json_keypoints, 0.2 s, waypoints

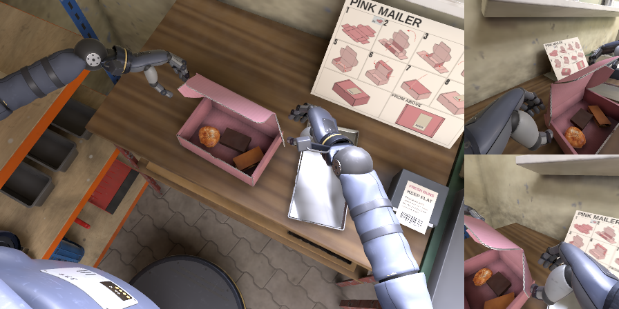R 609 -140 181, -2 55 -83, 95 28 16, 42, tips 15 19 124, 21 75 126, 4 75 125, -12 76 121, -28 77 109. L 596 183 173, -7 -54 -84, -93 34 -14, 41, tips 15 -18 124, 21 -75 125, 4 -75 125, -12 -75 122, -27 -77 109. Base. Camera 219 -228 981, 31 22 -93, 46 -89 -6
{"right": {"points": [611.1, -206.4, 280.9, 579.8, -148.7, 175.8, 638.1, -131.7, 185.8], "thumb": [15.1, 18.5, 124.1], "index": [21.0, 75.1, 125.5], "middle": [4.1, 75.0, 125.4], "ring": [-12.2, 75.6, 121.4], "little": [-27.8, 77.3, 108.9]}, "left": {"points": [603.8, 247.5, 273.9, 567.1, 193.6, 168.6, 624.2, 172.8, 177.2], "thumb": [15.1, -18.5, 124.0], "index": [21.4, -74.6, 125.1], "middle": [4.0, -75.1, 124.8], "ring": [-12.2, -75.3, 121.7], "little": [-27.0, -77.3, 109.4]}, "base": [0.0, 0.0, 0.000]}

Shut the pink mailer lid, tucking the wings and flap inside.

{"right": {"points": [612.1, -203.7, 282.1, 579.9, -146.9, 176.8, 638.2, -129.8, 186.2], "thumb": [15.1, 17.8, 124.2], "index": [21.3, 75.8, 124.8], "middle": [4.2, 74.8, 125.4], "ring": [-12.3, 75.1, 121.5], "little": [-27.7, 77.3, 108.9]}, "left": {"points": [614.6, 238.2, 277.7, 578.3, 184.2, 172.4, 634.9, 163.6, 181.0], "thumb": [15.3, -18.1, 123.9], "index": [22.2, -75.0, 124.8], "little": [-27.0, -77.4, 109.4]}}
